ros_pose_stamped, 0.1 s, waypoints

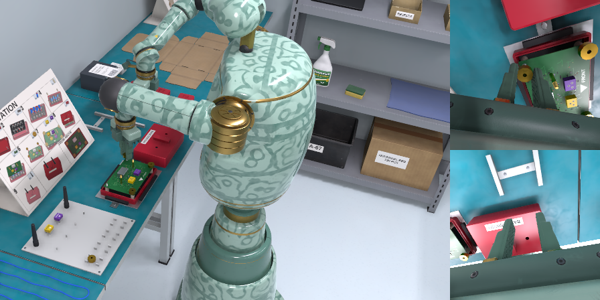R 413 -250 130, 0 -1 -100, -13 -99 1, 32. L 417 -46 59, -1 0 -100, -80 60 1, 21. Base. Camera -62 1337 1226, 8 -79 -61, -98 -18 10
right_pose: {position: {x: 0.4134, y: -0.2498, z: 0.1298}, orientation: {x: 0.998, y: -0.065, z: 0.002, w: 0.004}}
right_gripper: {position: 0.0321}
left_pose: {position: {x: 0.4173, y: -0.0455, z: 0.0592}, orientation: {x: 0.448, y: -0.894, z: -0.003, w: 0.003}}
left_gripper: {position: 0.0213}
base: {forward: 0.0000, left: 0.0000, turn_left: 0.000}

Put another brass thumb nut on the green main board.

right_pose: {position: {x: 0.4135, y: -0.2501, z: 0.1308}, orientation: {x: 0.998, y: -0.067, z: 0.003, w: 0.005}}
left_pose: {position: {x: 0.4162, y: -0.0485, z: 0.0578}, orientation: {x: 0.447, y: -0.895, z: -0.001, w: 0.002}}
left_gripper: {position: 0.0107}
base: {forward: 0.0001, left: -0.0002, turn_left: 0.000}
